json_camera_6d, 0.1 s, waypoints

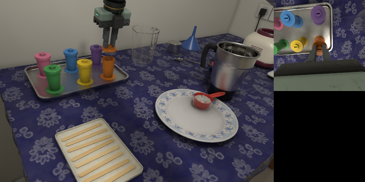R -98 -168 721, -20 74 64, 80 -24 54, 17. Base. Camera 400, 12 -83 -54
{"arm": {"position": [-0.098, -0.168, 0.721], "rotation": [-0.559, -0.621, 0.549, 0.804, -0.244, 0.542], "gripper": 0.017}, "base": [0.000, 0.000, 0.000]}

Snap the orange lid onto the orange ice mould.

{"arm": {"position": [-0.099, -0.156, 0.729], "rotation": [-0.561, -0.617, 0.552, 0.803, -0.243, 0.544], "gripper": 0.000}, "base": [0.000, 0.000, 0.000]}
